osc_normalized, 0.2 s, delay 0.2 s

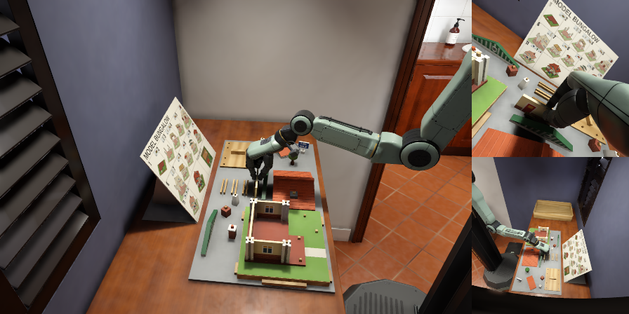R 660 1 77, 8 1 -100, 99 12 8, 0, tips 20 44 149, 23 64 151, 8 52 84, -13 49 75. Base. Camera 419 915 809, 27 -78 -57, -95 -32 -1

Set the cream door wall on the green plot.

[-0.021, 0.028, 0.139, 0.000, 0.000, 0.000, 1.00, 0.001, -0.006, 0.005, 0.000, 0.000, 0.000, 0.000, 0.001, -0.009, 0.000, 0.003, -0.007, 0.000, 0.000, 0.000]
